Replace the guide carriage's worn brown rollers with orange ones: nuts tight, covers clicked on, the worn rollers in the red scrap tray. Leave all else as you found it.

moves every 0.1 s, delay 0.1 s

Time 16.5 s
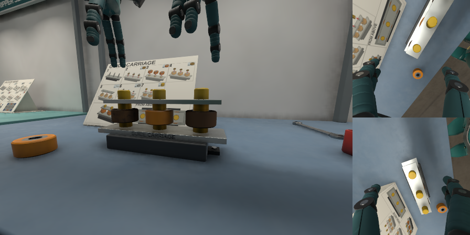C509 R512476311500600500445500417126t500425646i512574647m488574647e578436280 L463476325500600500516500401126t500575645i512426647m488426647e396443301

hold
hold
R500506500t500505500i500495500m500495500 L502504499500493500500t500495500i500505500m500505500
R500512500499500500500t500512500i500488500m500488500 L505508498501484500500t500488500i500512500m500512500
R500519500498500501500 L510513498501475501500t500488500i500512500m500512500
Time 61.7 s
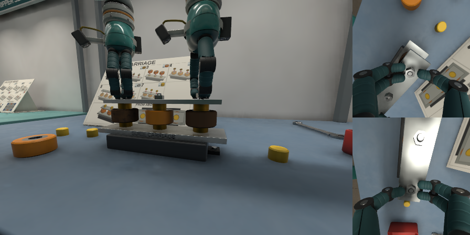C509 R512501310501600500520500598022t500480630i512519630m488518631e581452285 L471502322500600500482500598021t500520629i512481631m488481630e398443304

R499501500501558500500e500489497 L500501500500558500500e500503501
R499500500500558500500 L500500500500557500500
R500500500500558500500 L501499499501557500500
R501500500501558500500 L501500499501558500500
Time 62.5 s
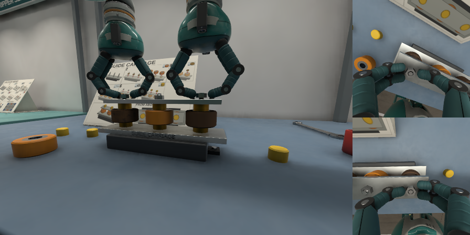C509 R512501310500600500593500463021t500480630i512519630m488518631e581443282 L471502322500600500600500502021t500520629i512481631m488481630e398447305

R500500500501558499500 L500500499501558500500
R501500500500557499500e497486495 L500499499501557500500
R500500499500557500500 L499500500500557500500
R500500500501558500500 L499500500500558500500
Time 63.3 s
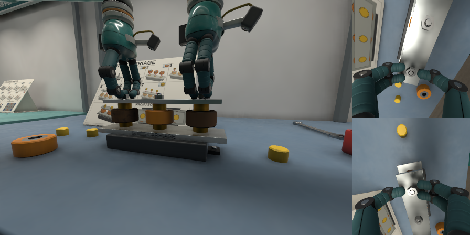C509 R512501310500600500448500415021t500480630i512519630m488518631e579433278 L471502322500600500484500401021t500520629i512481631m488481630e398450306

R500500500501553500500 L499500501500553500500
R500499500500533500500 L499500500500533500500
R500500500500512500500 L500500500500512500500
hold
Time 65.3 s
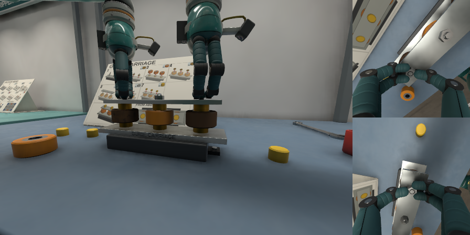C509 R512501310500600499508499400006t500487628i512509629m488511630e579437280 L471502321500600500546500411007t500513629i512489630m488490629e398449306

R501499499500442500500t500507497m500494497 L500499501500441499500t500491496i500507497m500505498e500495498
R501500499500442500500t500506497i500498499 L500499501499442500500t500492496
R501500499499442500500m500495497 L500499501499442500500t500493496i500506497m500504498
R501500499499441500500t500506497i500499499 L499500502500441500500i500505497m500504498e499496498
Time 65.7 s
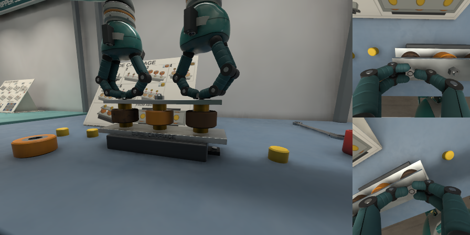C509 R511501310500600500575500434007t500486629i512509630m488511631e581442282 L471502321500600500595500468006t500513629i512489630m488490629e398448305

R501500500500441500500m500496498 L499500501500442500500t500494497i500505498m500503499
R501500500500442500500t500505498i500499500e502508502 L499500501500442499500e499495497
R501500500500442500500 L499500501500442499500i500504498
R502500500500442500500i500499500 L499500501500442500500t500495497
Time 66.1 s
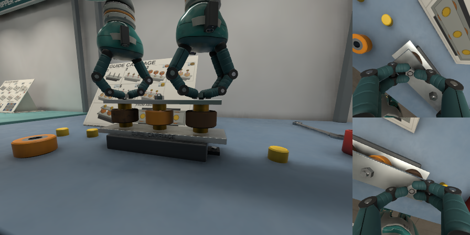C509 R511501310500600500597500526007t500486629i512510630m488511631e581447283 L471502322500600500579500561006t500513629i512489630m488490630e398446305

R502500500499442500500 L499500501499441500500i500504498m500502499e500495498
R501500500499442500500 L499500500499442499500
R501500500500442500500 L499500500500442499500
R501500500500442500500e501508502 L499500500500442500500
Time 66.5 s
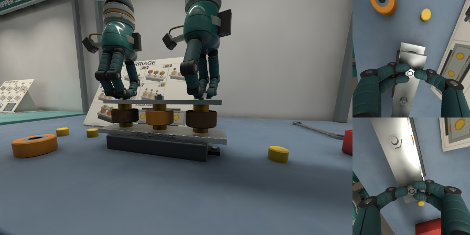C509 R511501310500600500551500586007t500486630i512510630m488511631e581451285 L471502322500600500514500599007t500513629i512489630m488489630e398444304

R501500501499441500500 L499500500499442500500e499494497
R501500501499442500500 L500500500499442500500
R501500501499442500500 L500500499500442500500
R501500501500446500500 L500500499500446499500
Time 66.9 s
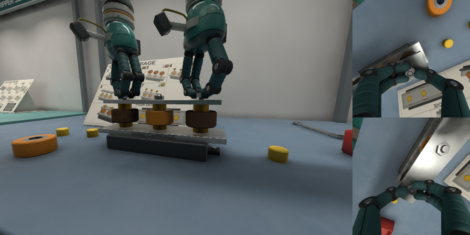C509 R512501310500600500467500594007t500486629i512510630m488511631e581455286 L470502322500600500433500574007t500513629i512489630m488489630e398442303

R500500501500466501500 L500500500500466499500
R500500500500488500500 L500500500500488500500
Rt500504498i500500499m500497498 Lt500496498i500504499
Rt500503498 Lt500497498i500503499m500502499
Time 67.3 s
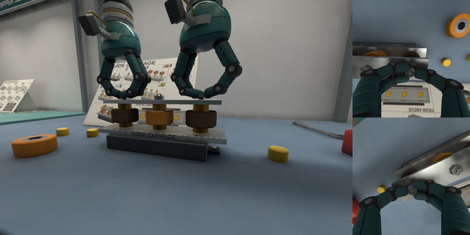C509 R512501310500600500424500565007t500487629i512510631m488511631e581457286 L470502322500600500405500531007t500513629i512489630m488489630e398442303

Rt500502499i500500499m500498499 Lt500497499i500502499
R500500501500502500500t500501499i500499500m500499499 L501500500500502500500t500499500i500501500m500501500
R500499501500503500500t500499500i500500501m500501500e501496499 L500499500500504500500t500501500i500499500m500499500
R500499500500504500500t500498500i500502501m500502500e501496499 L500499500500504500500t500502500i500498500m500498500e501497499
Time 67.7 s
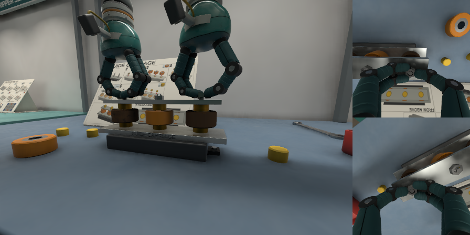C509 R512501310500600500425500566008t500486629i512510630m488512631e581457286 L470502322500600500406500533008t500514630i512489631m488489630e398442303

R500500500500508500500t500497500i500504500m500503500e501497499 L500500500500507500500t500503499i500497499m500496499
R500500501500525500500t500496500i500505500m500504500 L501500500500525500500t500504500i500496500m500495500
R500500500500543500500t500495500i500508500m500506500 L500501501500544501500t500505500i500494500m500493500
R500500500500552500500t500497500i500506500m500504500 L500500501500552501500t500503500i500495500
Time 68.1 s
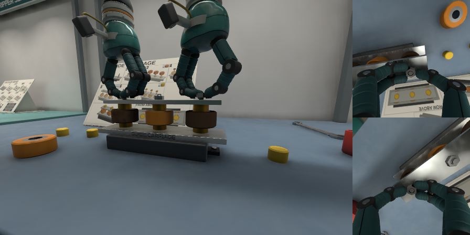C509 R512501310501600500446500584015t500482630i512514631m488515631e581455286 L470502322500600500418500558015t500517629i512485631m488485630e398442303

R500500500501554500500i500503500 L501500500500553500500i500497500m500497501e500502501
R500500500501554500500 L501500500501554500500
R499500500500553500500 L500500500501554500500
R500500500500554500500e501490497 L500500500500554500500
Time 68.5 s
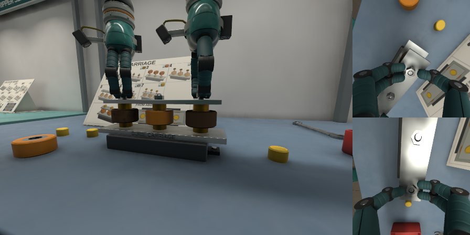C509 R512501310500600500524500597022t500480630i512519631m488519631e581453285 L471502322500600500485500599021t500520629i512481631m488481631e398443303

R500500500501554500500 L500500501500553500500
R500500500501554500500 L501500500501554501500e500501501
R500500501500550500500 L501500499501551501500
R500500501500531500500 L501500499500531500500
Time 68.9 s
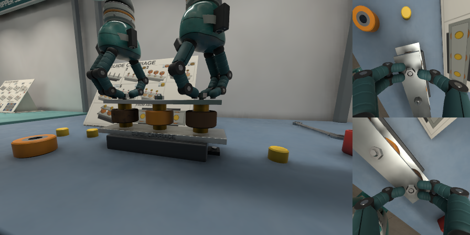C509 R512501310500600500587500550022t500480630i512519631m488519631e581449284 L471502322500600500561500579021t500520629i512481631m488481631e398445304

R500500500500511500500 L500500500
L499500501500501500500
L500500500500500500500
L500500500
R500500500500503500500t500506500i500496500m500495500 L500500500500501500500t500495501i500504500m500505500
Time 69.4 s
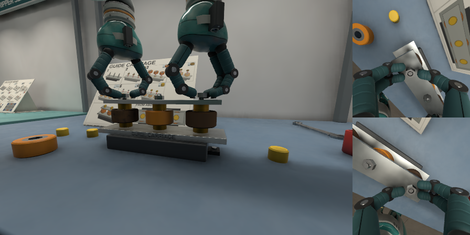C509 R512500310500600500594500533022t500480630i512519631m488519631e581448284 L471502322500600500574500567021t500520629i512481631m488481631e398445304

R500501500500517500500i500495500m500494500 L500500500500505500500t500494501i500505500
R500501500501528500500t500506500i500495500 L500500500500508500500t500494500i500505500m500506500
R500500500501520500500t500499500i500495500m500494500 L500500500500504500500i500505500m500506500
R501500501500505500500t500499499i500500499m500499499 L500500500500499500500t500501499i500501499m500501499
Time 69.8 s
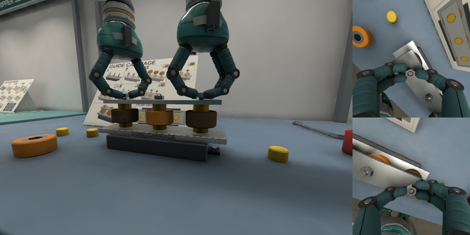C509 R511501310500600500599500511013t500484630i512515631m488514631e581447283 L471502322500600500579500562012t500515630i512485631m488485631e398446304

R501501501499497500500t500501498i500499499m500498498 L500501500500497500500t500500498i500501499m500501498
R500501500500493500500t500504498 L500501500500493500500t500498497i500502498m500502497
R500500500500478500500t500502499m500501500e499499500 L500500500500476500500t500497498
R500499500500461500500t500503499i500499500m500499500 L500499500500459500500t500497499m500503499
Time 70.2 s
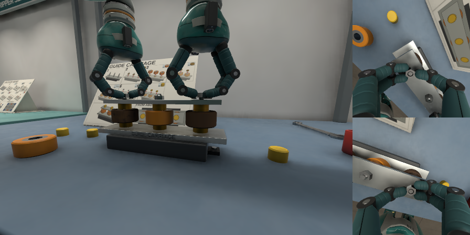C509 R512501310500600500599500511012t500484629i512513630m488512630e581447283 L471502322500600500576500566011t500515629i512487630m488487630e398446304

R500500500500454500500 L500499500500452500500i500501500m500502500e500494498
R500500500499453500500t500503499i500498499m500498499 L499500500500450500500
R501500500499453500500t500503499m500497499 L499500500500450499500t500497499i500502499m500502500
R501501500500453500500t500504498i500498499 L500501500499450499500i500503499
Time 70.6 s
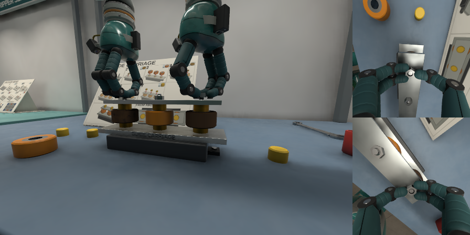C509 R511501310500600500573500568010t500485629i512512630m488512630e581449284 L471502322500600500518500598009t500514628i512488630m488488630e398444304

R500500500500457500500m500497499 L500500500499450500500m500503499e501494498
R500500500499462500500t500505498i500498499 L500500500500451500500t500496499i500504499
R500498500499473500500t500504498 L500500500500455500500m500503499
R500496501500485500500t500505498i500497499m500497499 L500500500500460499500
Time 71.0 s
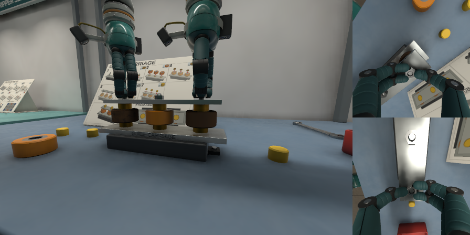C509 R512501310500600500517500598009t500486629i512512629m488511630e581453285 L471502322500600500446500584008t500514629i512488630m488488630e398442303

R500497501500494500500i500496499 L500498500500472500500t500495498m500504499
L500497500500484500500
R500500500 L500498500t500496498m500503499
L500499500500498500500t500497499i500503499
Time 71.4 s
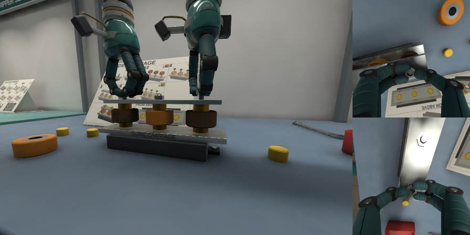C509 R512500310500600500504500600008t500486629i512511630m488510630e581453285 L470501322500600500416500554007t500513629i512489630m488488630e398442303

hold
hold
R500497500 L500497500
R500493500 L500493500
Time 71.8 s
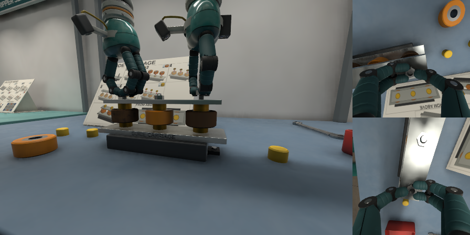C509 R512500310500600500504500600008t500486629i512511630m488510630e581453285 L470501322500600500414500552008t500513629i512489630m488488631e398442303

R500491500 L500491500
R502491500 L500491500500501500500
R508491502501499501500 L504489499500505500500
R517492505502499501500 L510488498500509500500
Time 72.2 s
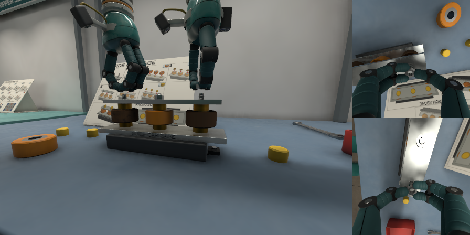C509 R512496310500600500504500600008t500486629i512511630m488511630e581451285 L470498322500600500415500552008t500513629i512489630m488488631e398441302

R530502508502500501500 L525491494500512500500
R540513511e533507487 L541496490500514499500e532491516
R544520512501500500500 L550502489500515499500e541492519
R544522512502500500500 L552507491500515499500e546495519
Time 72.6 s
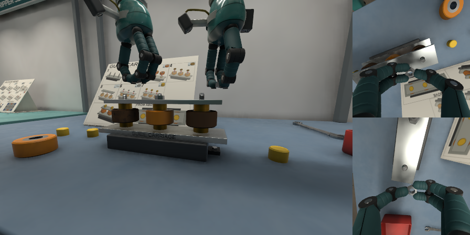C509 R524497313499600502503498600007t500486629i512511630m488511630e591452281 L481494319501600500425500566008t500513630i512489630m488488631e407438307

R543523512502500501500 L552510499500516499500
R543523512502500501500 L551511508500517499500
R543523512 L547511519500516499500
R543524512502500500500 L543511528500516498500t500496498i500503498m500503499
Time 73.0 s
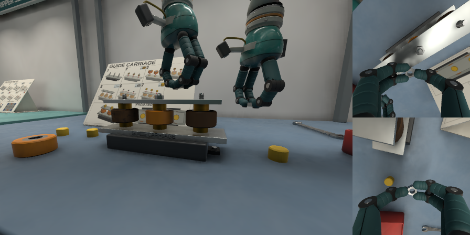C509 R541506318498600505504495600007t500486629i512511630m488511630e605459273 L501497318501600500441501581008t500513630i512489630m488488631e428438315

R542525512 L538515533500517498500i500504498
R541525511502500501500 L532521534500518499500t500495497m500504499
R536524510 L525532529501519499500
R529522507502500500500 L518541522501518498500i500505498
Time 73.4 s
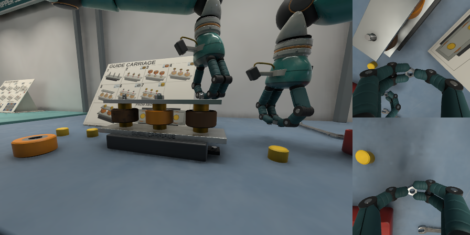C509 R559516323498600507503493600007t500486629i512511630m488511630e615465266 L519503330503600498463503593007t500513629i512489630m488488631e446445319

R517518505 L510544514500515498500
R506514502501500500500 L505541508500512499500
R500508500 L502532503501508499500t500496498i500504498
L500520501501504500500t500497499i500503499m500503499e501507501
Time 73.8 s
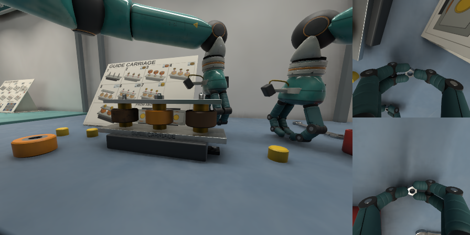C509 R570526326497600509503491600007t500486629i512511630m488511630e618469262 L527523338504600497489504599007t500513629i512489630m488488631e452457322

L499509500e500501500
R500501500 L500503500e499501500
Li500503498m500503498e500500500
hold
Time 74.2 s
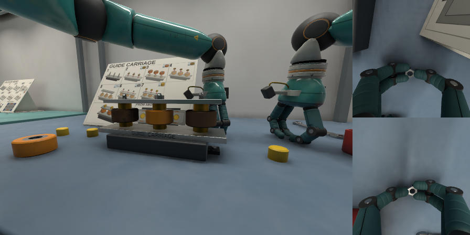C509 R570526326497599510503490599007t500487628i512512630m488511630e618469262 L527528339504600497493503600007t500513629i512489631m488488631e453459322

Lt500496498m500504498
Rt500502499 Lt500498499i500502499m500502499
R500500500t500501500i500499500m500499500 L500500500t500499500i500501500m500501500
Rt500499500i500501500m500501500 Lt500501500i500499500m500499500
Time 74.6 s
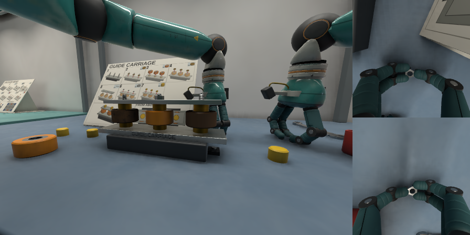C509 R570527326497599510503491599007t500487628i512512630m488511630e618469262 L527528339504600497493503600007t500513629i512489630m488488631e453459322

Rt500498500i500502500m500502500 Lt500502500i500498500m500498500
R500499500t500496500i500503500m500504500 L500498500t500504500i500496500m500496500
R500494500t500495501i500504500m500505500 L500491500t500505500i500495500m500495500
R499489500500503500500t500489501i500511500m500512500 L500481500t500513500i500486500m500487499
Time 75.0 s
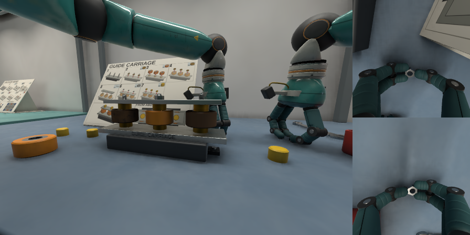C509 R570527326497600509503491600011t500485628i512514630m488513631e618469262 L527528339504600497493503600011t500515629i512487631m488486631e453459322

R497488500500515500500t500493501i500509500m500509500 L500467500500502499500t500518502i500480502m500481501
R492488500500529500500i500506500 L500456500500503500500t500518506i500480507m500480506
R483485498499537500500e489489511 L500451500500504501500
R474482496499541500500e484485515 L500448499500504501500m500493504
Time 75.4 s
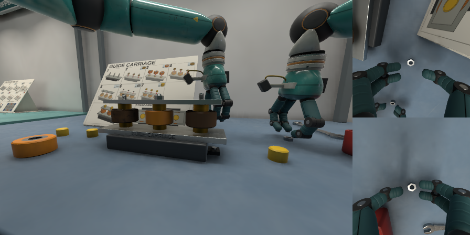C509 R569522326498600510519491598028t500476629i512522631m488522631e617467263 L527517339504600497495503600039t500529631i512473632m488473632e452453321

R464479496499541500500e478486520 L496448499500504500500t500501501i500498501
R457478495499541500500 L491450499501505500500
R457479495499541500500 L479457497501506501500
R460480495500541500500 L467465496501506501500
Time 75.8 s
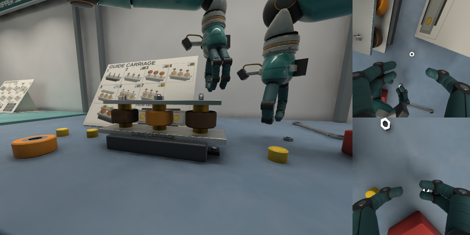C509 R554513324504600507576493564030t500476629i512523631m488523631e608461271 L525492338503600498502502600057t500537635i512463637m488463637e452442318

R463483495500542500500 L456481495500505501500t500501501
R464483496500543501500 L451494494500505501500
R464483496500543501500 L449504494500505501500
R464483495500543501500 L449508494500504501500
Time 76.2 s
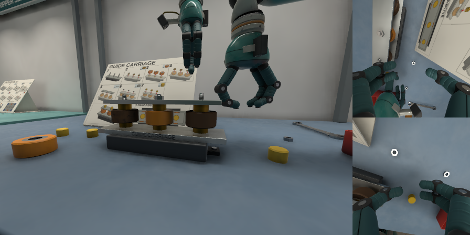C509 R537505322506600503600493507030t500476629i512523631m488523631e595456279 L507482336502600499510501599057t500537636i512463637m488463637e436438316

R464484495500543502500e472484509 L449510494500504501500e451504488
R464483496501543502500 L449510494500504501500e451504484
R465483496501543501500 L449510494500504501500
R465484495501543501500 L449510494500504501500
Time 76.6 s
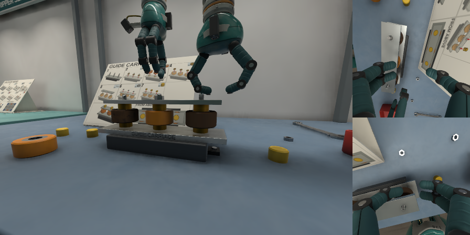C509 R521497320505600499583496445030t500476629i512523631m488523631e582449283 L485486334501600499517500599057t500538636i512463637m488463637e414440311

R464484495501543501500 L449510494500504501500
R463486495501543501500 L449510494500504501500
R466491496501542501500 L451509494500504501500
R471496496501542501500 L455508494500504501500
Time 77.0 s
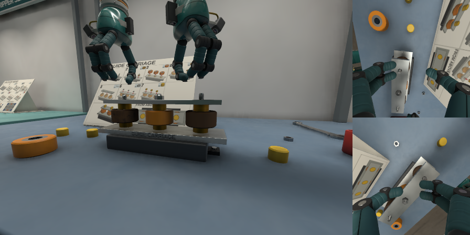C509 R505490318502600498533497406030t500476629i512523631m488523631e569443285 L462491331501600500523500597057t500538636i512463637m488463637e394444301

R477502497501543501500 L465507496500503501500
R481508497502543500500 L476505497500502500500
R486514498502542500500 L488502499
R491517499501538500500e494497499
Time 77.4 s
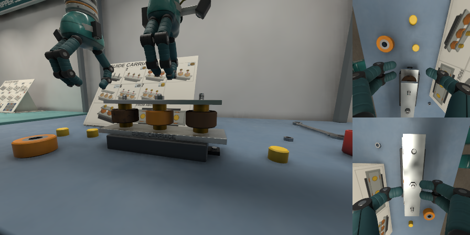C509 R494491316501600499470499405030t500476629i512523631m488523631e561440285 L446494329500600500528500596057t500538636i512463637m488463637e383447290

R496516499501530500500e498498499
R499513499501521500500 L501500500
R500507500500511500500
hold
